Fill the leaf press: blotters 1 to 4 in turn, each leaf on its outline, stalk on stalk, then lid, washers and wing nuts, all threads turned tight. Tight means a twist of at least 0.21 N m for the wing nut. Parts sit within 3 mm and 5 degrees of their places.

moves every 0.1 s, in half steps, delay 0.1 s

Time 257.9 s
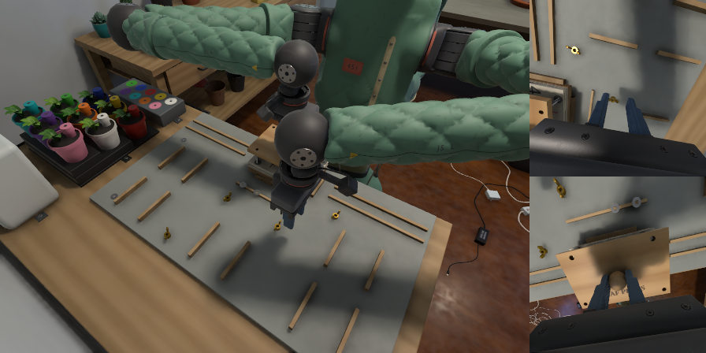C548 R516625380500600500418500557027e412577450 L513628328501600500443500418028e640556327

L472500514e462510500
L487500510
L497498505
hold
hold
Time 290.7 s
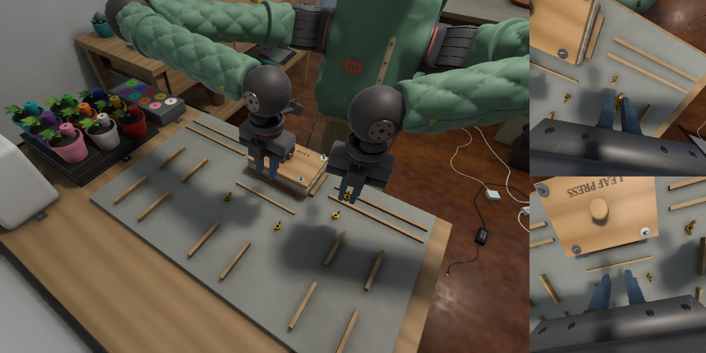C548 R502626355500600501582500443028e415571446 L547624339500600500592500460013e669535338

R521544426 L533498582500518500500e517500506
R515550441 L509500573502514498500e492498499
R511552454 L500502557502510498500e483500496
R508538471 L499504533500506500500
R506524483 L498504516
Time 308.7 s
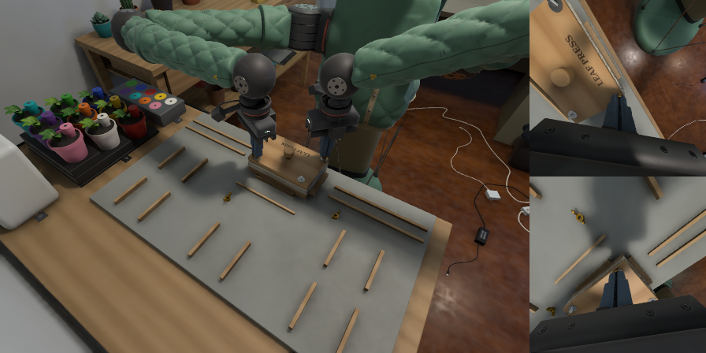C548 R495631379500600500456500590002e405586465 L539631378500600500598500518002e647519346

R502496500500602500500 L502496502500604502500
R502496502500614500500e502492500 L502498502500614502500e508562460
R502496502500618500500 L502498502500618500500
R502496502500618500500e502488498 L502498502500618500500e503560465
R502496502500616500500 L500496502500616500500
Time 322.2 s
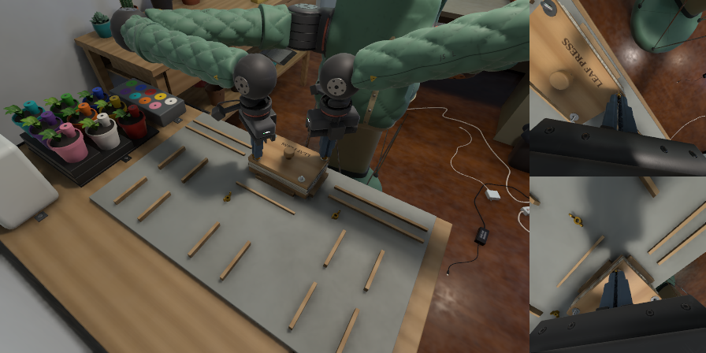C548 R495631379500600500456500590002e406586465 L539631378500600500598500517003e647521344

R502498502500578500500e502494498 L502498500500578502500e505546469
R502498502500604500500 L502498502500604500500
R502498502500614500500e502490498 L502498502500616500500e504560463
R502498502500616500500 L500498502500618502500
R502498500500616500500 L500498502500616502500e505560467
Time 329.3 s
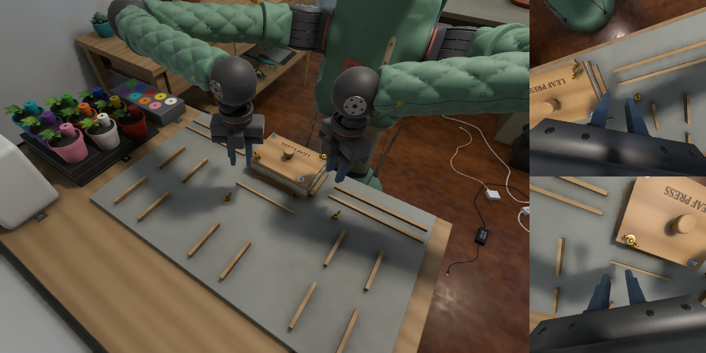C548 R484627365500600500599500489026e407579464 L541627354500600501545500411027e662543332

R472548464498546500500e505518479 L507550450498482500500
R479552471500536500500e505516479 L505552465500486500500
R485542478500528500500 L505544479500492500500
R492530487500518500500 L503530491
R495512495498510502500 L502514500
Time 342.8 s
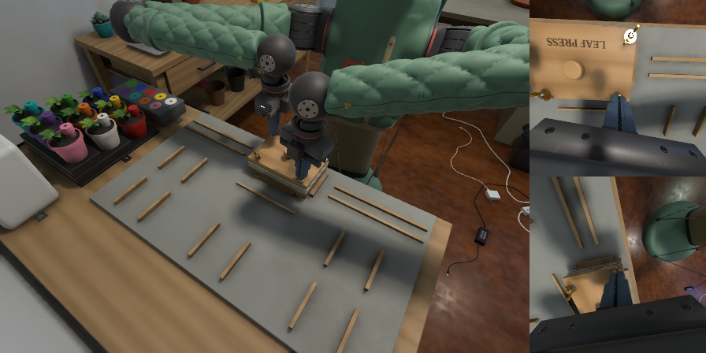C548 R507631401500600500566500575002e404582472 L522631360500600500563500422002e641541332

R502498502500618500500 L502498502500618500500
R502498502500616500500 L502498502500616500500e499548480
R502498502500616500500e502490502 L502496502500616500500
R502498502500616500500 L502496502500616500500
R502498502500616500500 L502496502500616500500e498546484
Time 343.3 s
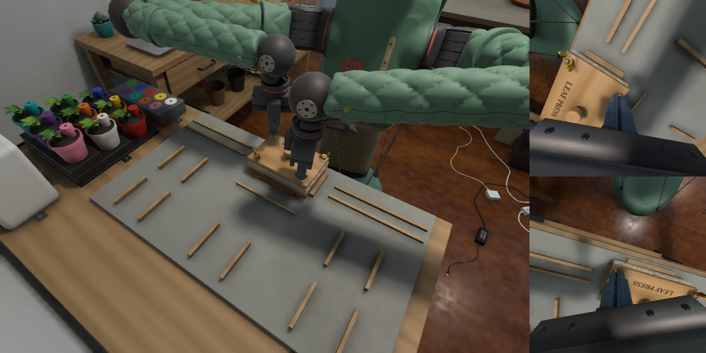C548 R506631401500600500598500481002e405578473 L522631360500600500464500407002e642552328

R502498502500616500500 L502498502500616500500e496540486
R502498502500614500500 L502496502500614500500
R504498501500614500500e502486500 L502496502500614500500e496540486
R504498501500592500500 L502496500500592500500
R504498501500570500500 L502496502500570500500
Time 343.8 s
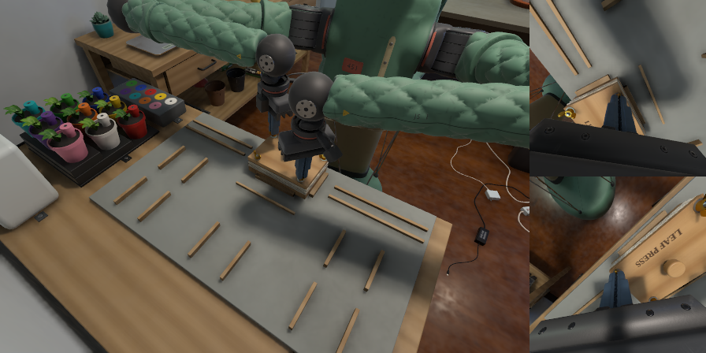C548 R506631401500600500534500406002e405574474 L522631360500600500401500483002e642561325

R502498502500538500500 L502496502500538502500
R502496502500514500500 L502496502500514502500
hold
hold
hold
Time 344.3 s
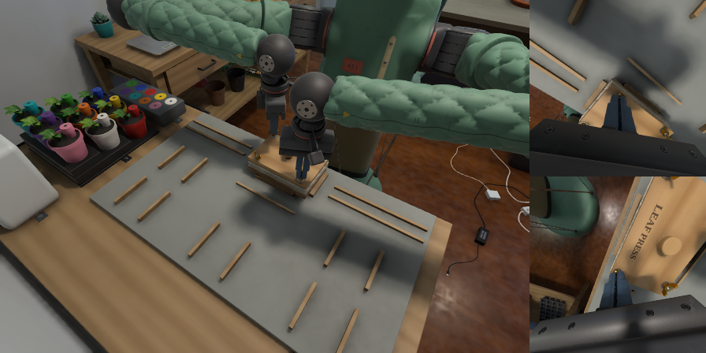C548 R506631401500600500503500400002e405573474 L522631360500600500401500515002e643565324

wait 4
R502496500500476500534 L502496502500476500534e492492503
R502496500500450500500 L502496502500450500500
R502498502500420500500e499510496 L502496502500420500500
R504498501500398500500 L502496502500398500500e493478507
R504496501500388500500 L502496502500388500500
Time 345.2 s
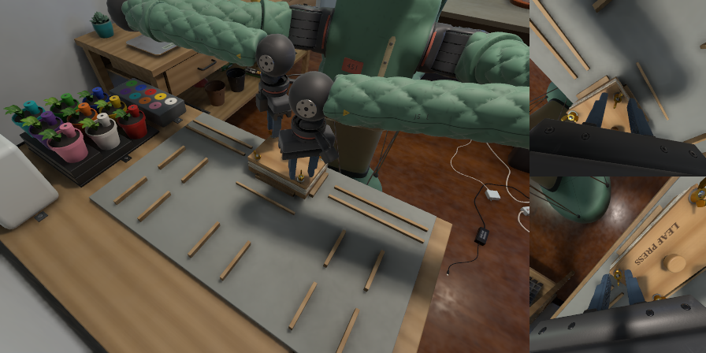C548 R506631401500600500552500415036e405574474 L522631360500600500407500464036e642559325

R502496500500384500500 L502496500500384500500e493472509
R502498500500382500500 L502498500500382500500
R502498502500384500500 L502498502500384500500e492468511
R502498502500384500500 L502498502500384500500
R502496502498384502500e499514494 L502496500500384500500e490466514
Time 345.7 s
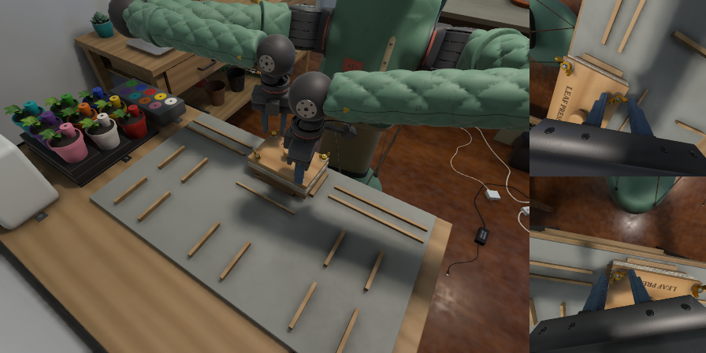C548 R506631401500600500600500491036e404578473 L522631360500600500474500404036e642552328

R502498500498384502500 L502496502500384502500
R504496501500384500500 L502496502500384500500e490464516
R504498501502386500500e499516494 L504498501500386500500
R502498502500386500464 L502496500500386500464
R502498500500406500500 L502496500500406500500e488472514
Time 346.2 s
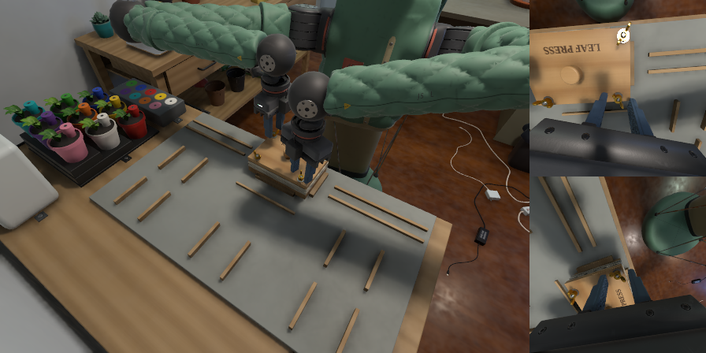C548 R507631401500600500558500581036e404582472 L522631360500600500570500428036e640541333

R502496502500436500500 L502498502500436500500
R502496500500486502500 L502496502500486500500
R502498502500534502500 L502498502500534502500
R504498499500576500500e500492502 L502498502500576502500e501540480
R504498501500602500500 L502498502500604500500
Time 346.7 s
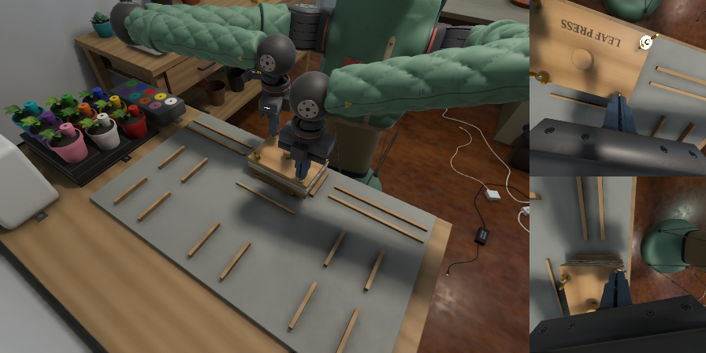C548 R506631401500600500541500591002e404583471 L522631360500600500582500443002e640538334

R502498502498616500500 L502498502500618500500e498552476
R502498502500616500500 L502498502500616500500
R502498502500618500500e500490502 L502498502500616500500e499552478
R502498502500616500500 L502498502500616500500
R502498502500616500500 L502498502500616500500e497548482
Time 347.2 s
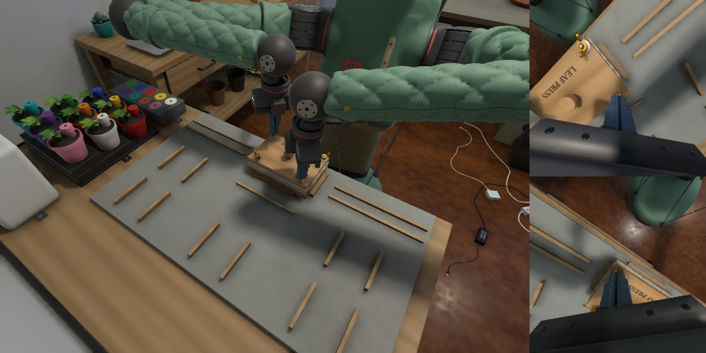C548 R507631401500600500599500512002e404580472 L522631360500600500495500400002e642548329

R502498502498618500500e502490502 L502498502500618500500e498544484
R502498502498618500500 L502498502500618500500
R502498502500614500500e502488502 L502498502500616500500e496542486
R502498500500616500500 L502498502500616500500
R502498502500612500500 L502498502500612500500e496538488
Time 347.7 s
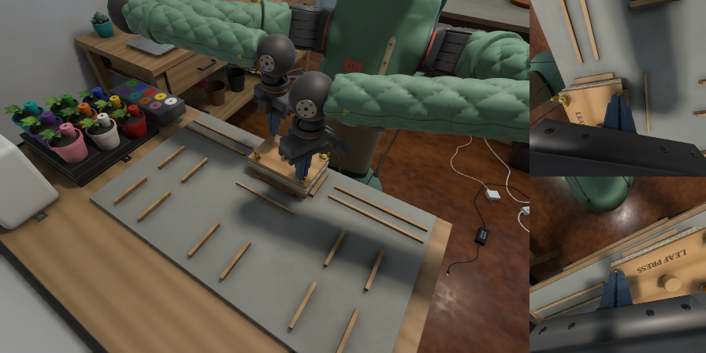C548 R506631401500600500560500420002e405576473 L522631360500600500411500455002e642558326

R502498500498592500500 L502498502500592500500
R502498502498564500534 L502498502500564500534
R502498502500516500500 L502496502500514502500
R504498499500466500500e501504494 L502496502500466502500e496496501
R504498499500422500500 L502498502500424500500
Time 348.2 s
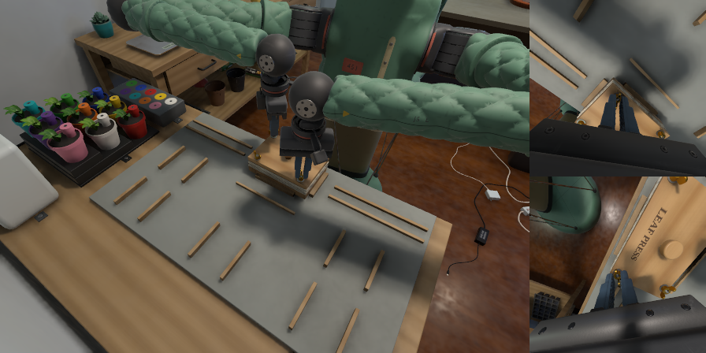C548 R506631401500600500513500401023e405574474 L522631360500600500400500504019e642564324

R502496502500396502500 L502498502500398500500e491476507
R502498502500386502500 L502498502500386500500
R502496502500384500500e499518494 L502496500500384500500e492468511
R502496502500384500500 L502496500500384500500
R502496502500386500500 L502496502500386500500e492468511
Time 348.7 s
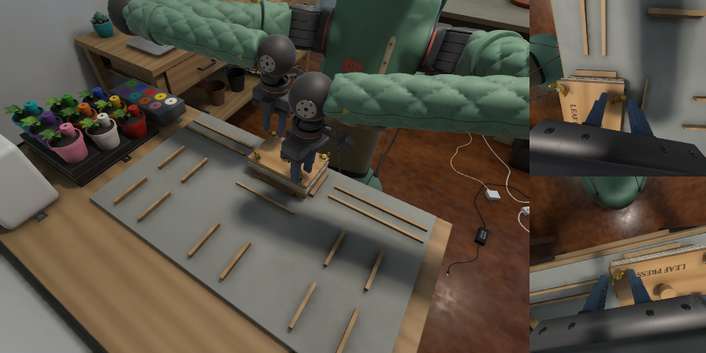C548 R506631401500600500588500452036e405577473 L522631360500600500437500423036e642556326

R504498499500384500500 L502496502500382502500
R502498500500386500500e499516494 L502498500500384500500e492470511
R502498502500382500500 L502498502500382500500
R502496502500382500500 L502496502500384500500e488464516
R502498502500384502500 L502496502500386502500
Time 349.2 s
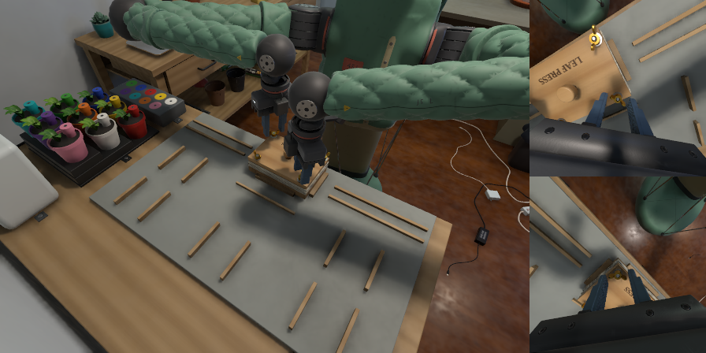C548 R506631401500600500586500552036e404580472 L522631360500600500536500407036e641546330

R502498500500388502464e499514494 L502496502500388500464e487462518
R504498499500408500500 L504498501500406500500
R502496502500438500500 L502496500500436500500
R502496502500486500500 L502498502500486500500
R502496502500534500500 L502498500500534500500e496522488
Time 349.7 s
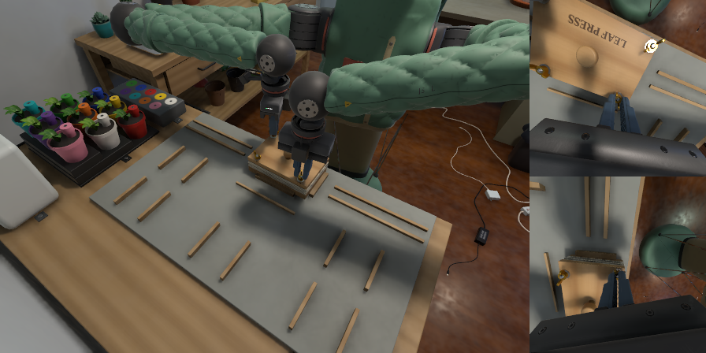C548 R506631401500600500525500597002e404583471 L522631360500600500591500459003e640537335

R502496502500576500500 L502498502500578502500
R502496502500602500500e502488502 L502498502500604502500e499548478
R504496501500616500500 L502498502500618500500
R502496502500618500500 L500498502500620500500e496554476
R502496502500618500500 L500498502500618500500
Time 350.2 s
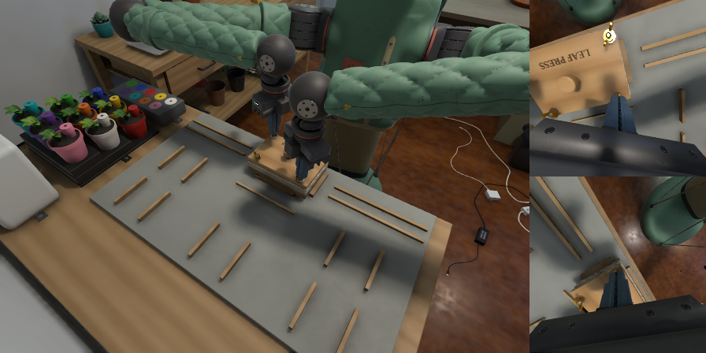C548 R507631401500600500586500551002e404581472 L522631360500600500535500406002e641544331

R502496502500616500500e502488500 L500498502500616500500e499550480
R502496502500616500500 L502498502500618500500e497546482
R502496502500614500500 L502498502500616500500
R502496502500616500500 L502498502500616500500e500546484
R502496502500616500500 L500498502500614500500e496542486
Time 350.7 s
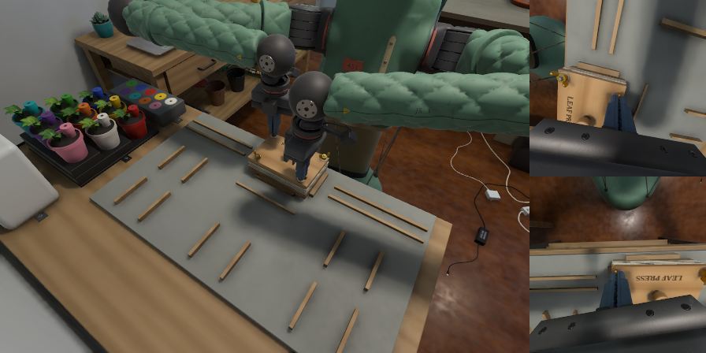C548 R506631401500600500587500451002e405577473 L522631360500600500437500423002e642555327

R502496502500614500500 L500498502500614500500e494538489
R502496502500612500500 L500498502500612502500
R502496500500592500500e504488497 L502498502500594502500e497534490
R502496500500568500500 L502498502500570500500
R502496502500538500500 L502498502500538500500
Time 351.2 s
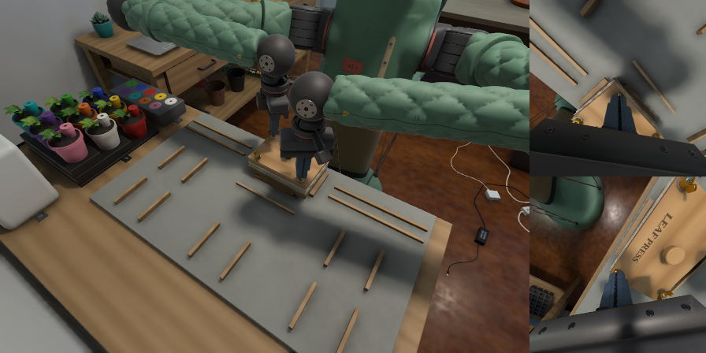C548 R506631401500600500514500401002e405574474 L522631360500600500400500505002e642563324

hold
hold
hold
R504496501500476500534 L502498502500476500534
R504496501500450500500 L502498502500450500500
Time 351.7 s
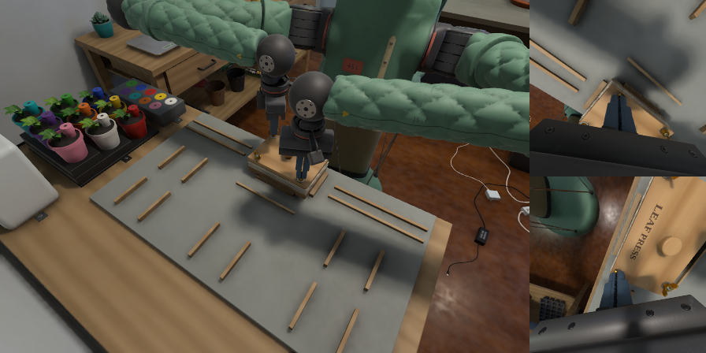C548 R506631401500600500504500400002e405573474 L522631360500600500401500514002e642564324

R502496502500420500500e499514494 L502498502500420502500e495484507
R502498500500398500500 L502496502500398502500
R502498500500386500500 L502494502500386500500e493472509
R502498502500384500500 L502496502502384500500
R502498502500382502500e499516494 L502498500500382500500e493470509
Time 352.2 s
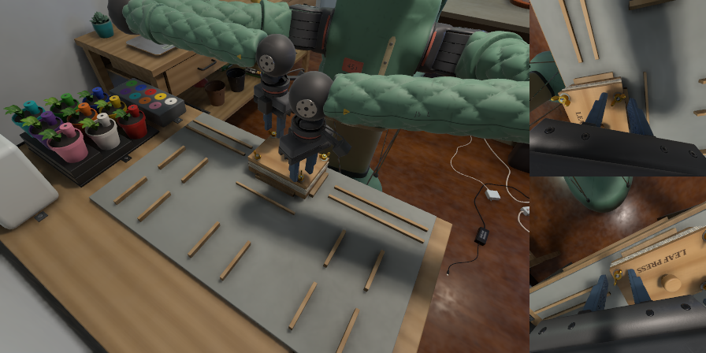C548 R506631401500600500576500435036e405576473 L522631360500600500422500437036e642559325

R504498501500384502500 L502498500500384500500
R504496499500384500500e499514494 L502496502500384500500e492466511
R502496500500384500500 L502498502500384500500
R502496502500384500500 L502496502500384500500e490464514
R502498502500384500500 L502498502500384500500
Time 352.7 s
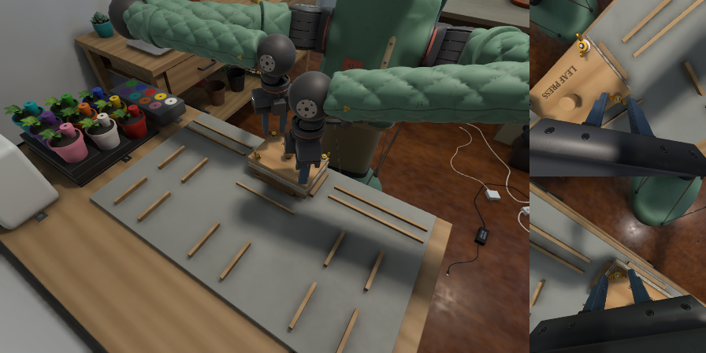C548 R507631401500600500595500533036e404579472 L522631360500600500515500401036e642549329

R502498502500384500500e499518494 L502496502500384500500e489464518
R502498502500386502464 L502496502500386500464
R502496502500408502500 L502496500500408502500e490470516
R504496499500434500500 L504496499500434502500
R504498499500486500500 L504498501500486500500
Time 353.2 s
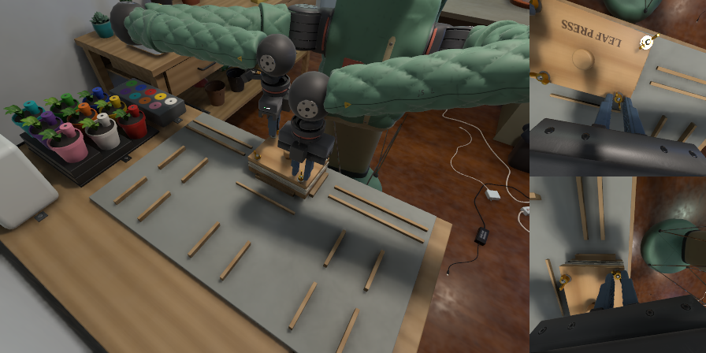C548 R506631401500600500531500595003e404583471 L522631360500600500588500453009e640538334

R502498502500534500500 L502496502500534500500
R502498502500578500500e500492502 L500496502500578500500e497540480
R502498502500604500500 L500496502500604500500
R502498502498614500500e501488504 L502496502500614500500e500552476
R502498500500614500500 L502496502500616500500
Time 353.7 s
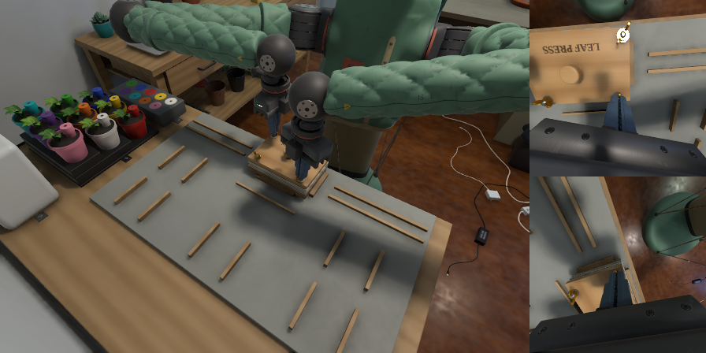C548 R507631401500600500573500568002e404582472 L522631360500600500554500416002e641542332

R502498502500618500500 L502496502500618500500e499550480
R502498502500618500500e500490502 L502498502500618500500e499548482
R502498502498616500500 L502496502500616500500
R502498502498616500500 L502496502500616500500e497548482
R502498500500618500500 L502498502500618500500e494540487
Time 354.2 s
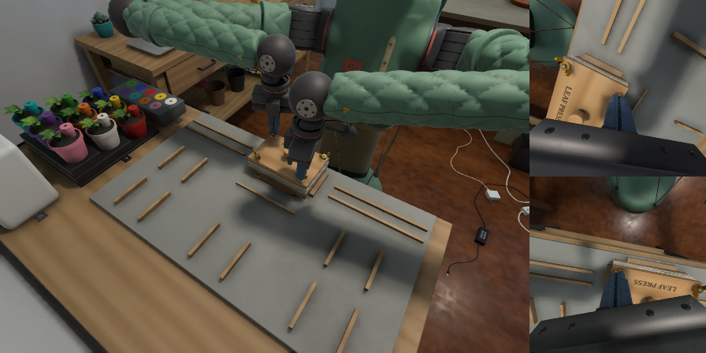C548 R507631401500600500595500470002e405578473 L522631360500600500454500411002e642553327

R502498500500614500500 L502496502500614500500
R502498502498616500500e502488502 L502496502500614500500e496540488
R502498502498612500500 L502496502500612500500
R502498502500592500500 L502496502500594500500e495532491
R502498502500562500534 L502496502500564500534
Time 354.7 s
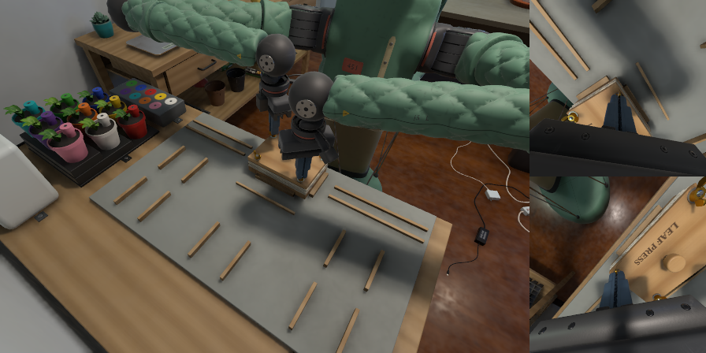C548 R507631401500600500526500403002e405574474 L522631360500600500400500492002e642562324

R502498502500516502500 L502496502500514500500
R502498502500466502500 L502496502500466500500e496498501
R502498500500422500500e499510496 L502498502500424500500
R502496500500398500500 L502498502500398500500
R502496502500388500500 L502498502500386502500e497478507
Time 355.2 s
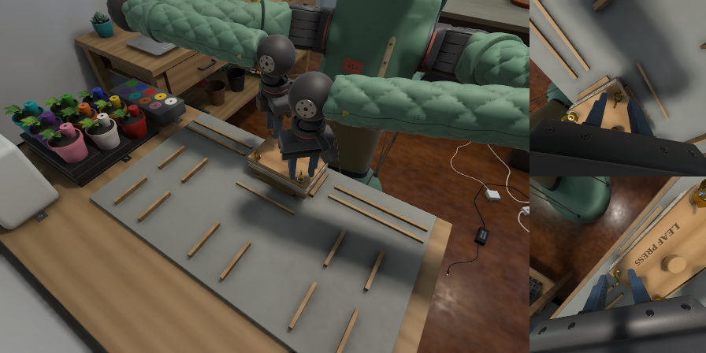C548 R506631401500600500543500410036e405574474 L522631360500600500404500474036e642562324

R504498501500384500500 L502496500500384502500e497472509
R504498501500384500500 L502496500500384500500e492468511
R502496502500384500500 L502496502500384500500
R502496500500384500500e499518494 L502498502500384500500e492470511
R502496500500382502500 L502498502500382500500
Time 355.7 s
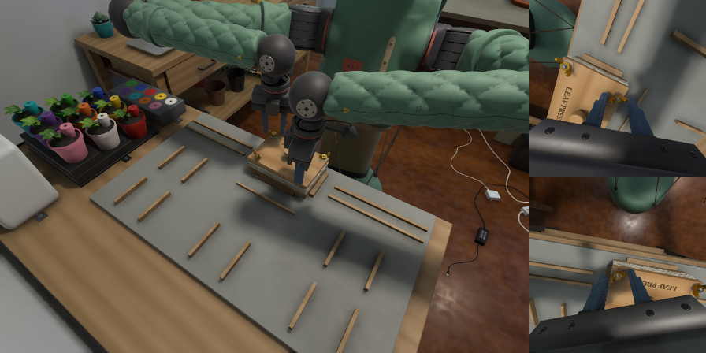C548 R506631401500600500600500491036e404579473 L522631360500600500474500403036e642553327

R502498502500384502500 L502496502500384500500e490464514
R502498502500386500500 L502498502500386500500
R502496502500384500500e497516496 L502496502500384500500e488464516
R502498502500386500464 L502498502500388500464
R504498501500406500500 L502496500500406502500e490472514
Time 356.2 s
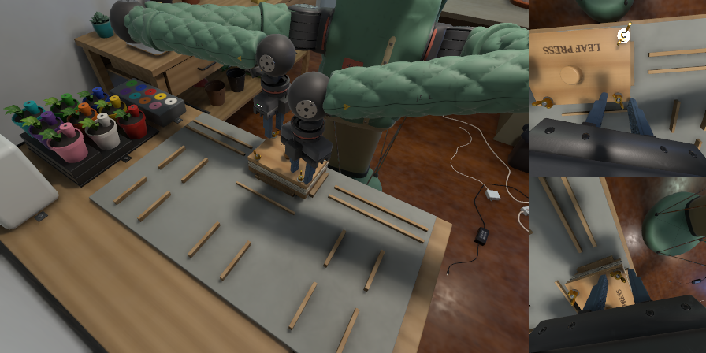C548 R506631401500600500558500581036e404582472 L522631360500600500570500428036e640543332

R504498499500436500500 L502496500500436502500
R504496499500486500500 L502496502500484500500
R502496500500534500500e502494500 L503496504500534500500
R502496500500578500500 L503496504500578500500e499538482
R502496500500604502500 L503496504500606500500
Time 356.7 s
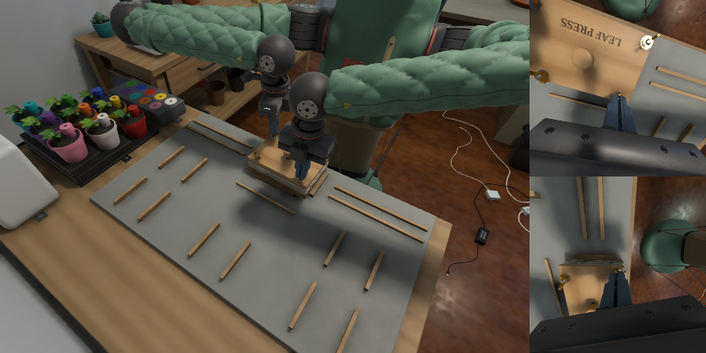C548 R506631401500600500541500591002e404583472 L522631360500600500582500443002e640539334

R502496500498614502500 L502496502500616500500e500552476
R502496500498616500500 L502496502502618500500
R502496502500620500500e500490502 L502496502500620500500e499550480
R504496501500620500500 L501498504500618500500
R502496502500616500500e502488502 L500496502500616500500e498544484
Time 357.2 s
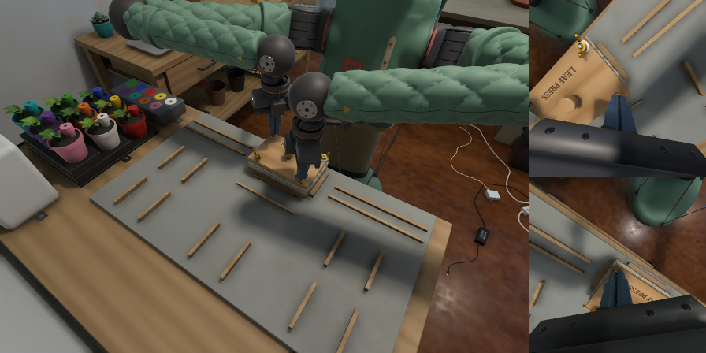C548 R506631401500600500599500512002e404580472 L522631360500600500494500400002e642550329

R502496502500616500500 L502496502500616500500
R502496502498618500500 L502496502500616500500e500544484
R504496501498616500500 L502496502500616500500e498540486
R502496500498616500500 L502496502500618500500
R502496500500612500500e502488500 L502496502500612500500e496540488
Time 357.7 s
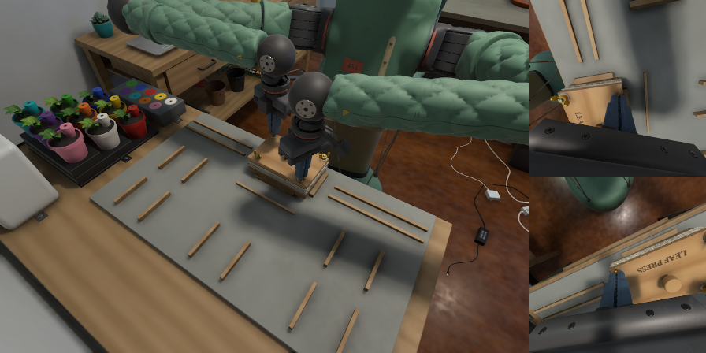C548 R507631401500600500560500420002e405576473 L522631360500600500411500455002e642559325

R502496500500594500500 L502496502500592500500
R502496502498570500500 L502496502500568500500e493520495
R502496502498538500500 L502496502500538502500
hold
hold
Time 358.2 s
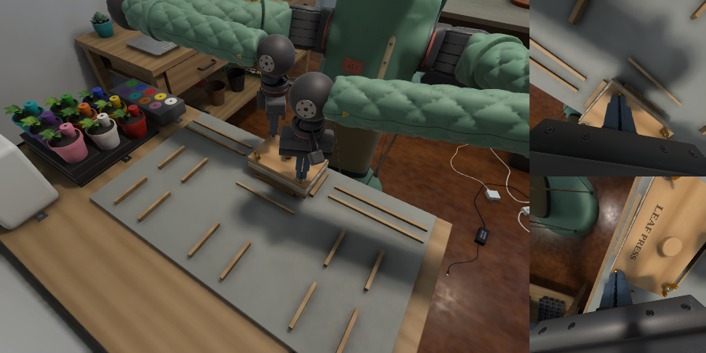C548 R506631401500600500502500400002e405573474 L522631360500600500401500515002e642565324

hold
R502496502500476502534 L502496502500478500534
R502496502500450502500 L502496502500450500500
R502496502500420500500e499512494 L502496502500420500500e493484505
R502498502500398500500 L502496502500396500500
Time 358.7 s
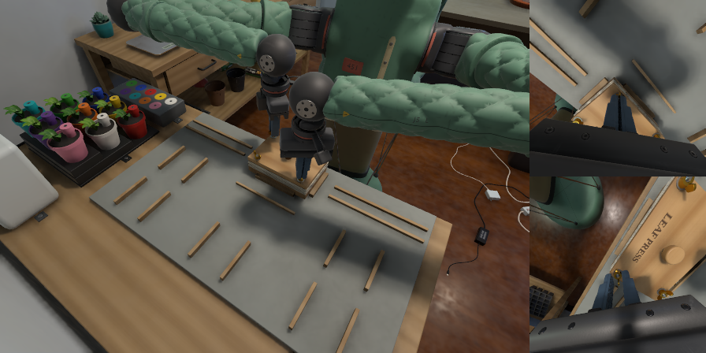C548 R506631401500600500525500403028e405574474 L522631360500600500400500492013e643564324

R502498500500386500500 L502496500500386500500e491472509
R504498499500382502500 L502498500502384500500
R504496499500384502500e499516492 L502496500500384500500e493472509
R504496501500382500500 L502496502500382500500e493472509
R502496502500384500500 L502496502500384500500e492468511
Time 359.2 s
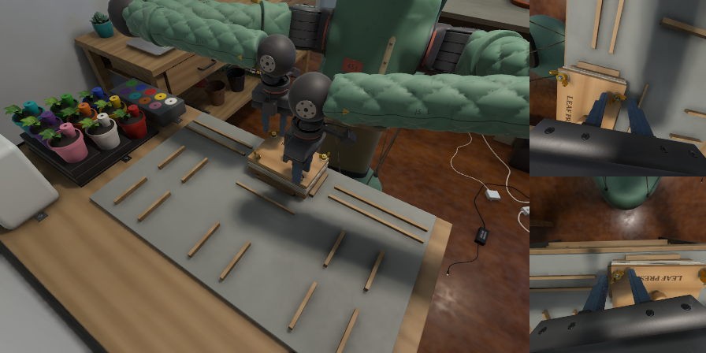C548 R507631401500600500596500471036e405578473 L522631360500600500454500411036e642556326

R502498502500384500500 L502498502500384502500
R502498502500386502500e499518492 L502498500500386500500e492468513
R502498502500384502500 L502498502500382500500
R502496502500384500500 L502496502500384500500e486462516
R502498502500386500464 L502496502500386500464
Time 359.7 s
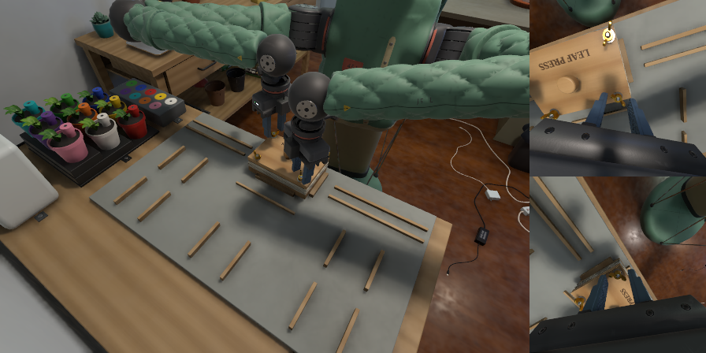C548 R507631401500600500567500575036e404582472 L522631360500600500562500421036e641543331

R502498500500406500500 L502496502500406500500e490470514
R502498500500434502500 L504498501500434500500
R502496502500484502500e500500498 L504498499500486500500
R504496501500534500500 L502496502500534502500
R504496501500578500500 L500496500500578502500e499538482
